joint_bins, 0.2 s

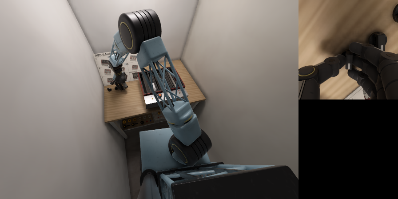R joints -28 44 5 96 -5 40 -9, 670 373 31, 2 1 -100, 72 70 2, 10, tips 0 -16 175, 30 10 176, 0 17 178, -30 10 176. Torso joints 496. Base. Camera 9 195 794, 53 -7 -84, -13 -99 0

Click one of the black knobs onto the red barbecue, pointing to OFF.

128 124 128 128 128 132 128 0 128 128 128 128 128 128 128 127 127 128 128 128 128 128 128 128
